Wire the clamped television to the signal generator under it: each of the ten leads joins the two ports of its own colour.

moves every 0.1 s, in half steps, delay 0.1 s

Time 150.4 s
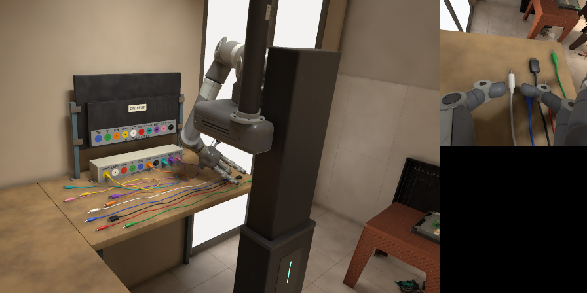C518 R518658625562570535561485422021t500476658i530623659m500521660r470623659e510517603

hold
hold
hold
R499506502502500501500t500504500i500502498m500496500r500502498
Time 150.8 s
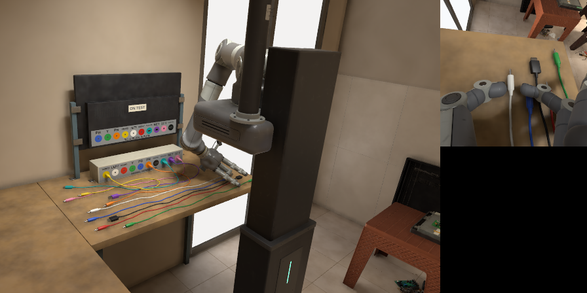C518 R520660625562570535561485422021t500476658i530623659m500521660r470623659e511519603

R499512502t500505500m500495500
R500510500
Rt500503500m500495500
Rt500503500m500495500
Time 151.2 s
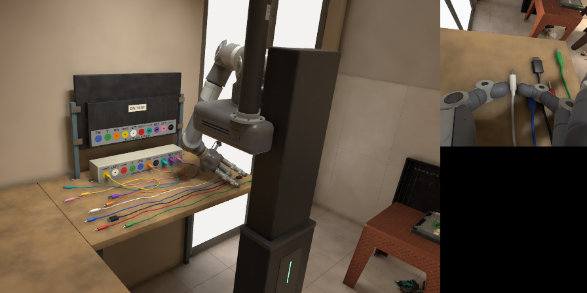C518 R519661626562570536561486422014t500480657i530622659m500517660r470623658e510520603

Rm500495500
Rt500503501m500495500
Rt500503501m500495500
Rt500503501m500501500
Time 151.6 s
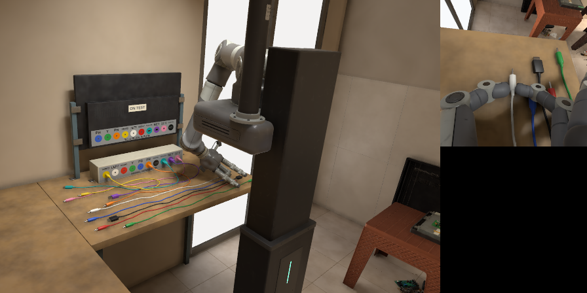C518 R519661626562570536561486422006t500482657i530622659m500512660r470623658e510520603

Rt500503499i500502498m500493497r500501499
Rt500511493i500499501m500480487r500498502
Rt500518488i500495504m500469477r500494505
Rt500521486i500492506m500467474r500490508
